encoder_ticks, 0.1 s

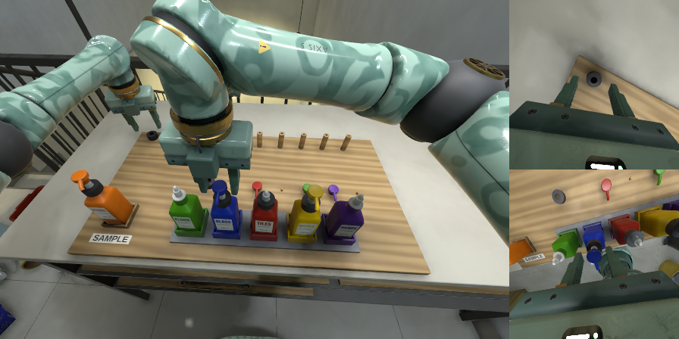R joints 104 0 -78 100 -131 127 58, 387 70 183, 0 0 -100, -5 -100 0, 41. L joints 91 31 -70 46 103 -105 -120, 687 353 67, 12 3 -99, 25 -97 0, 56. Torso joints 236. Base. Head 2 50. Camera 188 3 465, 64 2 -77, 4 -100 0
3234,2047,1165,3185,553,3497,2706,41,3081,2405,1257,2572,3217,852,683,56,236,0,0,2048,2071,2618

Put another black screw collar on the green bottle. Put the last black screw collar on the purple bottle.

3238,2049,1167,3184,556,3499,2704,41,3081,2405,1256,2572,3217,852,683,56,236,0,0,2048,2071,2618
